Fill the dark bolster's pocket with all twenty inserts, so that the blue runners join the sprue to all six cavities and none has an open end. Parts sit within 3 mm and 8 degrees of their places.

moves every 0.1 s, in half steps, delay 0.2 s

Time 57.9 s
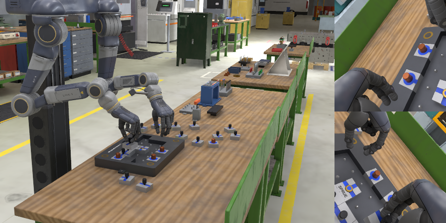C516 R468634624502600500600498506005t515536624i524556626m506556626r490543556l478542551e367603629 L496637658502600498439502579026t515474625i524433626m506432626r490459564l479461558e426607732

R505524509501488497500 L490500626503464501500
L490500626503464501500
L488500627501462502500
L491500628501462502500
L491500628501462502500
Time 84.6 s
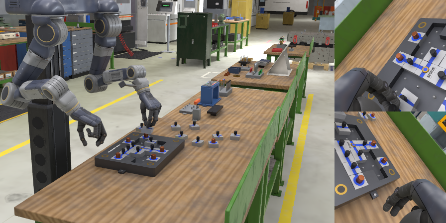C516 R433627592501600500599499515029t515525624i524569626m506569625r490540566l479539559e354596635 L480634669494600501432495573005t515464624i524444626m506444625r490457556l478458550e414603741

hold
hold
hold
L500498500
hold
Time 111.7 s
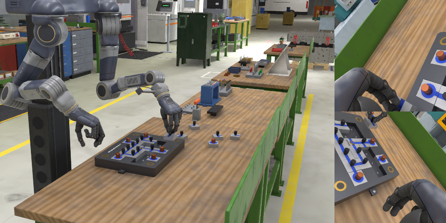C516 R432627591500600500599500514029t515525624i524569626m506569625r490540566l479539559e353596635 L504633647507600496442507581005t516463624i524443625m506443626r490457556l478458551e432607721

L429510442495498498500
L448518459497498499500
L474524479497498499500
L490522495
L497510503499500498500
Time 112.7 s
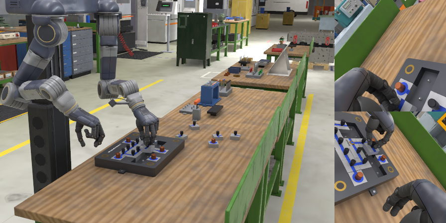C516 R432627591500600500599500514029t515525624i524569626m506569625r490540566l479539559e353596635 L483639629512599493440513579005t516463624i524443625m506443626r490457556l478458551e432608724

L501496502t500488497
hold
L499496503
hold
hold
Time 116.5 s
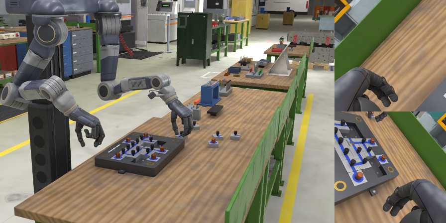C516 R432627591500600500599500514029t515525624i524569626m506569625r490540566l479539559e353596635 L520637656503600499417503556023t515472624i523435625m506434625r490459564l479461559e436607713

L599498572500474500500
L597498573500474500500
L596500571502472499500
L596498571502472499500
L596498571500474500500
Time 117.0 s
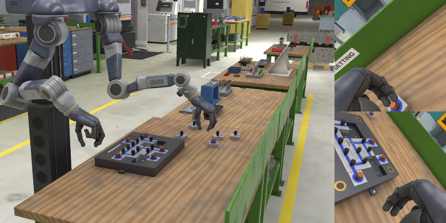C516 R432627591500600500599500514029t515525624i524569626m506569625r490540566l479539559e353596635 L547637675501600499406501534023t515472624i523435625m506434625r490460566l479462559e449602703

L596498571500474500500e583454482
L593500570500472500500
L584504560500474500500
L567512549500478500500
L540522531501484497500
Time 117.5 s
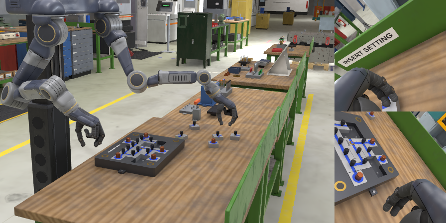C516 R432627591500600500599500514029t515525624i524569626m506569625r490540566l479539559e353596635 L574638695500600500400500508023t515472624i523435625m506434625r490460566l479462559e471591698

L517526513501490497500
L503518503499494498500
hold
hold
hold
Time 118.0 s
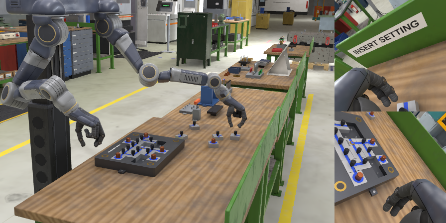C516 R432627591500600500599500514029t515525624i524569626m506569625r490540566l479539559e353596635 L585643702500600499400500495023t515472624i523435625m506434625r490460566l479462559e481585701

hold
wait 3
L496498499
hold
L498500501
hold
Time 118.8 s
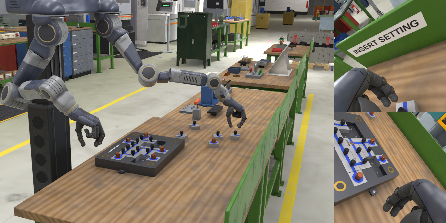C516 R432627591500600500599500514029t515525624i524569626m506569625r490540566l479539559e353596635 L584643702500600499400500495023t515472624i523435625m506434625r490460566l479462559e480585701

L500504500
L500516500502500499500
L498526501t500495500i500505500m500505500
L498530501
L497526503t500495500i500505500m500505500
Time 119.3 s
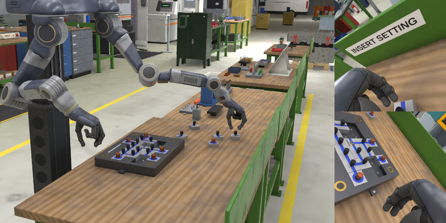C516 R432627591500600500599500514029t515525624i524569626m506569625r490540566l479539559e353596635 L585646702500600500400500495022t515472624i523435625m506435625r490460566l479462559e481585702

L499518503t500495500i500505500m500505500
L498512501t500495500i500505500m500505500
Lt500495500i500500499m500505500
Lt500499499i500502499m500500499
Lt500494498i499504499m500501499l500499500
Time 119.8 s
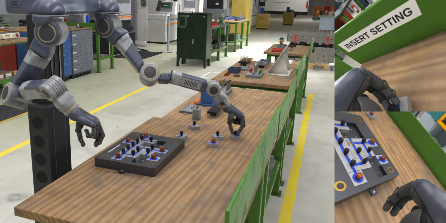C516 R432627591500600500599500514029t515525624i524569626m506569625r490540566l479539559e353596635 L585651702500600500400500495008t515465625i524442626m506443626r490460566l479462559e482585703

Lt501491497i499507499m500504498r500500497l500499498
Lt501492498i499505499m500504499l501500497
Lr500500497l501500497
Lr500500497l501499498
Lr500500497l500500498
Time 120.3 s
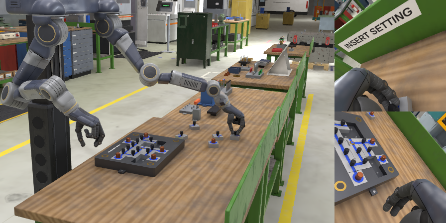C516 R432627591500600500599500514029t515525624i524569626m506569625r490540566l479539559e353596635 L585651702500600500400500495006t515464624i524443626m506443625r490460563l479461557e482585703

L498488501t501492497i499505498m500503498r500500497l500500498
L498470501r500500497l500500498
L493442498500506500500t501491497l500499498
L483420493499516498500t501490497i499506498m500504498r500499498l500499498
L456422481499528496500t501489497
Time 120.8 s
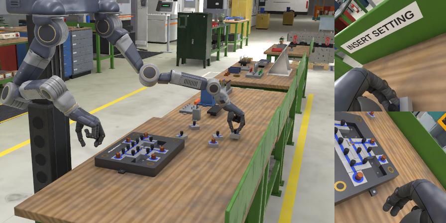C516 R433627591500600500599500514029t515525624i524569626m506569625r490540566l479539559e353596635 L584647702500600500400500495006t515464624i524443626m506443625r490460559l479460554e481585703

L416444463499540496500r499499499l500499499
L391468453497546499500r499499499l500499499
L383484447497548499500e413550511
L381494448497550497500e412546521
L381500448497550497500r500499499
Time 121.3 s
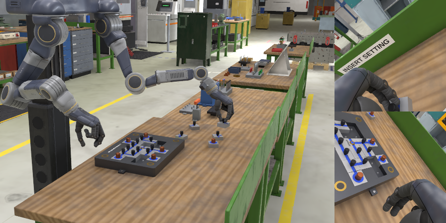C516 R432627591500600500599500514029t515525624i524569626m506569625r490540566l479539559e353595635 L565633693503600499404503528005t515463624i524443626m506443625r490459557l478459552e466595700

L381500448496550499500
L380500446496550499500
L381500448496548499500
L381500448496548499500
L381500448494548500500
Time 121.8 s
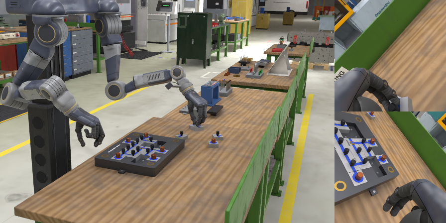C516 R432627591500600500599500514029t515525624i524569626m506569625r490540566l479539559e353596635 L533633677505600495427507568005t515463624i524443626m506443625r490458556l478459551e443605710

L380500446494548502500
L383500447496548501500
L383500447496550501500
L390504451494548502500
L405508458494542502500
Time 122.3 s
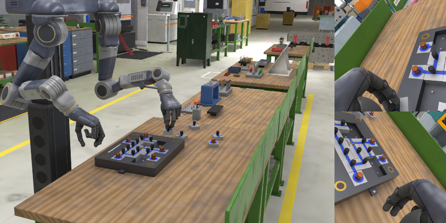C516 R432627591500600500599500514029t515525624i524569626m506569625r490540566l479539559e353596635 L498633661501599489470511595005t515463624i524443626m506443625r490458556l478459551e428607728

L433518470496534501500
L463528485496524501500t502490496i498507497r500499500
L485526494499514503500
hold
hold
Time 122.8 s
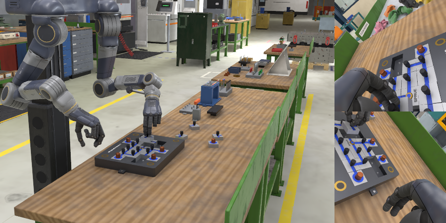C516 R432627591500600500599500514029t515525624i524569626m506569625r490540566l479539559e353596635 L482638653497599486497513599005t515463624i524443625m506443625r490457556l478459551e427607732

L499498503498500501500
L499498503
hold
L499504504
L500514506496500499500
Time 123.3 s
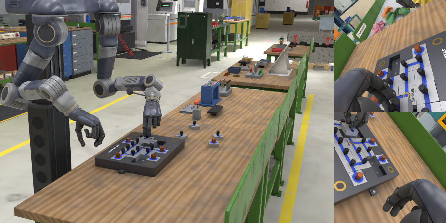C516 R432627591500600500599500514029t515525624i524569626m506569625r490540566l479539559e353596635 L482639653496599486498514599005t515463624i524443625m506444625r490457556l478459551e427607731

L500516506494498500500
L499510504
L499506504
L500502506
L500500506502500499500
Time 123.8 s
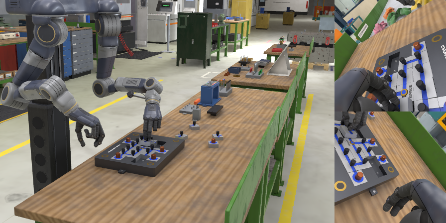C516 R432627591500600500599500514029t515525624i524569626m506569625r490540566l479539559e353596635 L482642654496599483498516599005t515463624i524443625m506444625r490457556l478459551e426607733

L499500503504500499500
L495504498508500497500
L492510496511500494500
L494512496511500494500
L494514496508500497500
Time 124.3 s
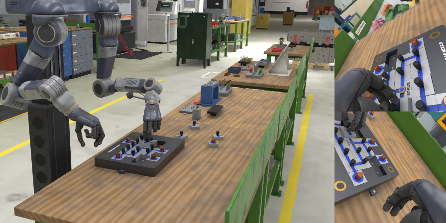C516 R432627591500600500599500514029t515525624i524569626m506569625r490540566l479539559e353596635 L482644654498599488498512599005t515463624i524443625m506444625r490457556l478459551e426607733

L497510499504500499500
hold
hold
hold
L498498501t501495499i499504499m500502500
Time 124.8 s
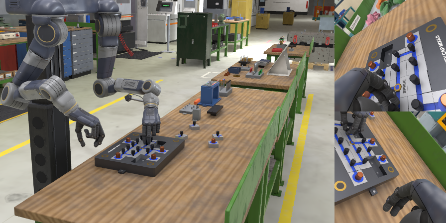C516 R432627591500600500599500514029t515525624i524569626m506569625r490540566l479539559e353596635 L482647654500600493498507600005t515463624i524443625m506444625r490457556l478459551e427607732

Lt500499500i500501500m500501500
L498496501t500501500i500498500m500498500
L499494503t500502500i500497500m500497500
L499480503t500503500i500496500m500496500
L502466506t500503500m500496500
L517460524502496499500i500497500r500501502l500501501
L539462546502488499500t500503500i500497500m500497500
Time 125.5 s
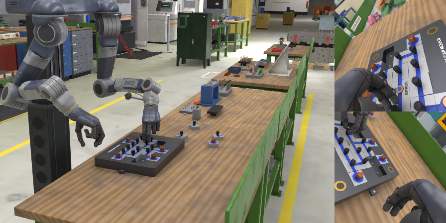C516 R432627591500600500599500514029t515525624i524569626m506569625r490540566l479539559e353596635 L482644654500600493498507600012t515467624i524439626m506440625r490457556l478459551e427607732

L560476570503480501500t500503500i500497500m500497500r500502506l501502505
L576490586504476501500t500503500r500501504l501501504
L580498593504474501500m500498500
L580500593504474501500r500500502l500500502
L580500593504474501500r500500502
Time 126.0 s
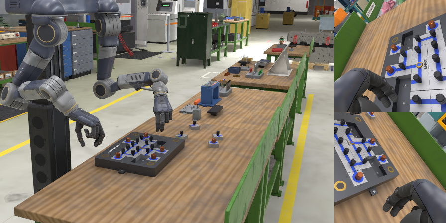C516 R432627591500600500599500514029t515525624i524569626m506569625r490540566l479539559e353596635 L497637670501600495482505598021t515471624i524435626m506435625r490459562l479461556e427607729

L579500589504474501500r500500502l500500502
L569506578504476501500r500500502l500500502
L554516564504478501500r500500502e533496468
L533524542504484501500
L515526518502490499500r500501501l501500501
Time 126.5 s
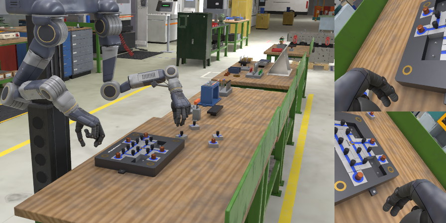C516 R432627591500600500599500514029t515525624i524569626m506569625r490540566l479539559e353596635 L517638694500600498459501591022t515471624i524435626m506435625r490459564l478461558e435607719

L504516507
hold
L498500501
hold
L498502501
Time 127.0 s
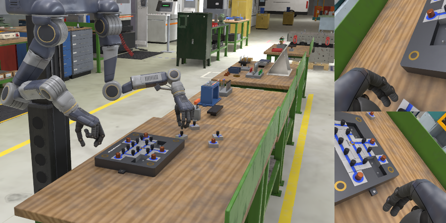C516 R432627591500600500599500514029t515525624i524569626m506569625r490540566l479539559e353596635 L521643698500600500453500588022t515471624i524435626m506435625r490460566l479461560e437607717

L498512501
L496524499t500496500i500505500m500504500
L496528501502498499500i500506500
L498528501t500496500i500506500m500505500
L498524501500500500500t500496500i499506499m500505500
L498514501i500506500m500505500
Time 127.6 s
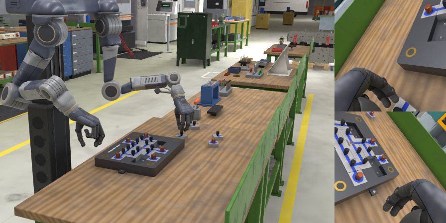C516 R432627591500600500599500514029t515525624i524569626m506569625r490540566l479539559e353596635 L520647698500600500453500588016t515469624i524439626m506437625r490460566l479461560e436607718

L499506503t500496500i500505500m500505500
Lt500501500m500499500
Lt500496499i499501499m500501499
Lt501491497i499502498m500503498r500499498l500500498
L498500501t501492497r500500497
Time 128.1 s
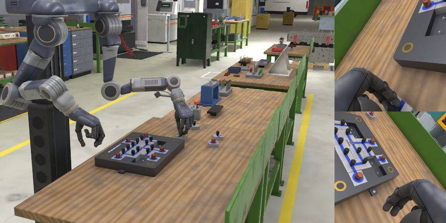C516 R432627591500600500599500514029t515525624i524569626m506569625r490540566l479539559e353596635 L520651698500600500453500588007t515466625i524445626m506442626r490460566l479461560e436607718

Lt501492498i499504499m500504499r500500497l501500497
Lt501493498r500500497
Lr500500497l501500498
L498496501r500500497l500500498
L498482501
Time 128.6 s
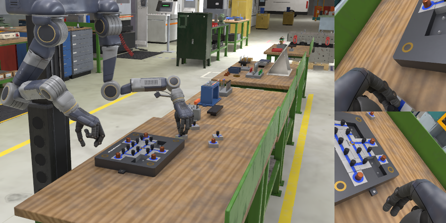C516 R432627591500600500599500514029t515525624i524569626m506569625r490540566l479539559e353596635 L520651698500600500453500588006t515465624i524445625m506443625r490460562l479461556e436607718

L498464501r500500497l500500498
L494440496499496498500t501492498i499504498m500505498l500499498
L487424486497492497500t501491497i499505498r500499498l500499498
L469432458496490495500t501490497m499506497l500499498
L451450432496486495500r499499499
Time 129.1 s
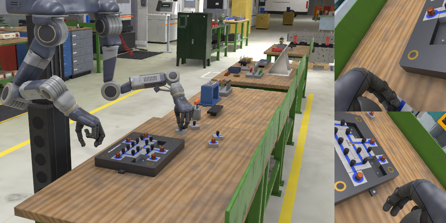C516 R433627591500600500599500514029t515525624i524569626m506569625r490540566l479539559e353596635 L520642697501600500451500587006t515465624i524445625m507443626r490460558l479460553e436607718

L441472414496484495500r499499499l500499499
L437488409494484494500
L435498408494486494500
L435500410494486494500r500499499
L443506420494486494500
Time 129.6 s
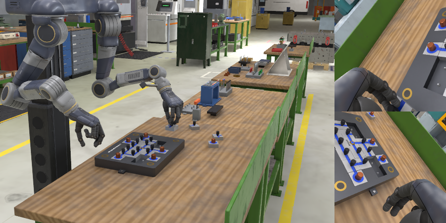C516 R432627591500600500599500514029t515525624i524569626m506569625r490540566l479539559e353596635 L506633676506600497440506580005t515464624i524446625m506443625r490458557l478459551e425607731

L455514437496486495500
L473522463497490497500
L487526486497494499500
L496518499499496498500
hold
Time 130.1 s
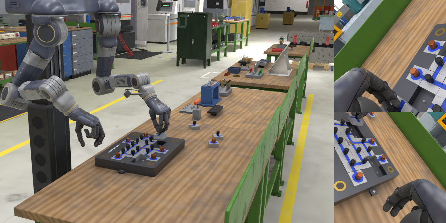C516 R432627591500600500599500514029t515525624i524569626m506569625r490540566l479539559e353596635 L495637659512599495432512573005t515464624i524445625m506443625r490458556l478459551e424606740

hold
hold
L498508501497502497500
L496516501496504493500
L497514503
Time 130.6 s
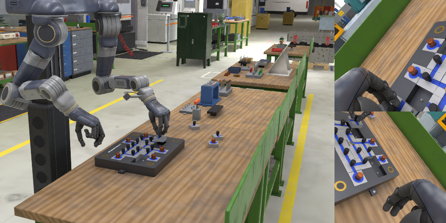C516 R432627591500600500599500514029t515525624i524569626m506569625r490540566l479539559e353596635 L495639659513599494432513572005t515464624i524445625m506443625r490458556l478459551e424606741

L497508503
L495502504
L493500504
L497500503501500504500
L501504502503500508500
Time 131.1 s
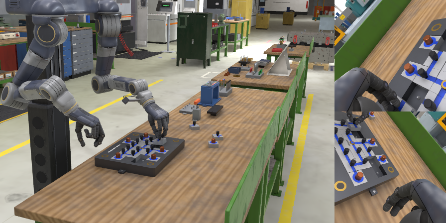C516 R432627591500600500599500514029t515525624i524569626m506569625r490540566l479539559e353596635 L494642659515599493433516573005t515464624i524445625m506443625r490458556l478459551e422605743

L504508501505500509500t500490497r500499499
L508512499506500511500
L506514500503500509500
L503512501502500506500
hold
